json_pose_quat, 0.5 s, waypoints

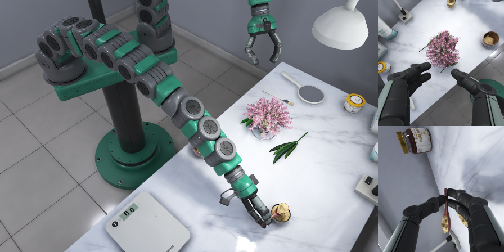R 993 131 73, 88 16 -44, -46 10 -88, 0, tips 0 1 140, 12 18 147, -12 18 147. L 575 406 264, 50 -7 -86, -42 -89 -17, 39, tips 0 29 145, 12 -27 147, -12 -27 147. Camera 1165 -220 891, -56 31 -77, 48 87 0
{"right": {"position": [0.993, 0.131, 0.073], "rotation": [0.435, -0.599, 0.603, -0.299], "gripper": 0.000, "thumb": [0.000, 0.001, 0.140], "index": [0.012, 0.018, 0.147], "middle": [-0.012, 0.018, 0.147]}, "left": {"position": [0.575, 0.406, 0.264], "rotation": [0.028, -0.938, 0.231, -0.259], "gripper": 0.039, "thumb": [0.000, 0.029, 0.145], "index": [0.012, -0.027, 0.147], "middle": [-0.012, -0.027, 0.147]}}

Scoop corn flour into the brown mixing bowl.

{"right": {"position": [0.986, 0.130, 0.075], "rotation": [0.433, -0.598, 0.603, -0.301], "thumb": [0.000, 0.003, 0.140], "index": [0.012, 0.014, 0.146], "middle": [-0.012, 0.013, 0.145]}, "left": {"position": [0.574, 0.406, 0.264], "gripper": 0.040}}
